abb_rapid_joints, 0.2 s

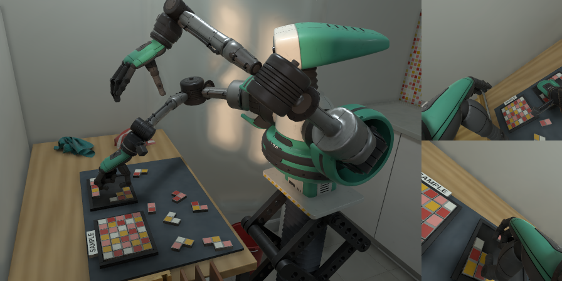R joints 90 60 -94 106 51 -61 61, 562 -240 52, 1 -1 -100, 100 -7 1, 19, tips 17 23 107, 17 71 108, 6 43 74, -10 41 65, -22 39 57. L joints 131 5 -83 73 -94 96 -113, 489 -87 407, 0 0 -100, -100 0 0, 96, tips 15 12 123, 21 -106 124, 4 -106 125, -13 -107 122, -28 -104 102. Torso joints 258. Base. Camera 652 770 648, -36 -85 -39, -92 38 2
T_ROB_R: MoveAbsJ [89.6,60.3,-93.5,106.3,51.2,-60.9,61.2], vmax, fine, tool0;
T_ROB_R: g_MoveTo 18.9;
T_ROB_R: Set_thumb [16.8,23.1,106.5];
T_ROB_R: Set_index [17.1,70.9,108.0];
T_ROB_R: Set_middle [6.5,43.1,73.8];
T_ROB_R: Set_ring [-9.9,40.5,64.5];
T_ROB_R: Set_little [-21.8,39.4,57.2];
T_ROB_L: MoveAbsJ [131.0,5.1,-83.3,72.8,-94.0,95.7,-112.6], vmax, fine, tool0;
T_ROB_L: g_MoveTo 96.0;
T_ROB_L: Set_thumb [15.1,12.0,123.1];
T_ROB_L: Set_index [21.1,-105.7,124.2];
T_ROB_L: Set_middle [4.0,-106.2,125.3];
T_ROB_L: Set_ring [-12.5,-106.9,121.5];
T_ROB_L: Set_little [-28.1,-104.4,102.2];
Set_torso [257.9];
Set_base [0.0,0.0,0.0];

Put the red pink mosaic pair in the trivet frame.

T_ROB_R: MoveAbsJ [88.5,59.7,-93.2,115.6,46.2,-68.6,72.1], vmax, fine, tool0;
T_ROB_R: g_MoveTo 18.5;
T_ROB_R: Set_thumb [16.8,23.6,106.6];
T_ROB_R: Set_index [17.1,71.0,108.0];
T_ROB_R: Set_middle [6.5,43.2,74.0];
T_ROB_R: Set_ring [-10.0,40.2,65.3];
T_ROB_R: Set_little [-21.6,39.4,57.6];
Set_base [-0.2,0.1,0.0];
